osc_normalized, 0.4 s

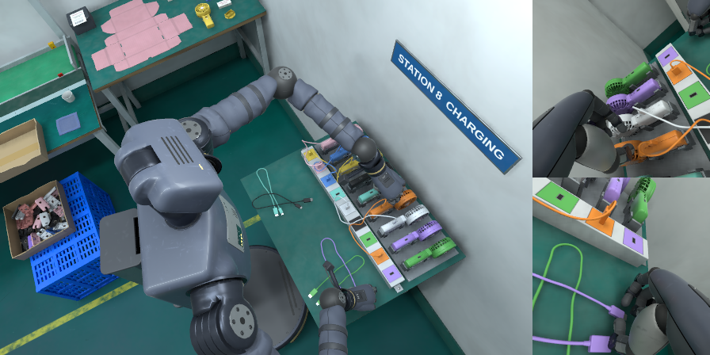R 416 -184 -2, 0 2 -100, 100 -4 0, 8, tips 17 31 106, 18 65 108, 7 43 74, -10 41 66, -21 39 60. L 587 62 157, 20 5 -98, -38 92 -3, 8, tips 15 -31 124, 16 -63 126, 6 -43 74, -10 -40 66, -21 -39 60. Base. Camera 234 -307 1224, -1 47 -88, 96 -25 -14

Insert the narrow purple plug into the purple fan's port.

[0.000, 0.000, 0.000, 0.000, 0.000, 0.000, 0.97, 0.005, 0.034, 0.000, 0.002, -0.036, 0.001, 0.000, 0.000, 0.000, 0.000, 0.000, 0.000, 0.000, 0.000, 0.000, 0.000, 0.000, 0.000, 0.000, 0.000, 0.000, 0.85, 0.000, 0.000, 0.000, 0.000, 0.000, 0.000, 0.000, 0.000, 0.000, 0.000, 0.000, 0.000, 0.000, 0.000, 0.000, 0.000, 0.000, 0.000]
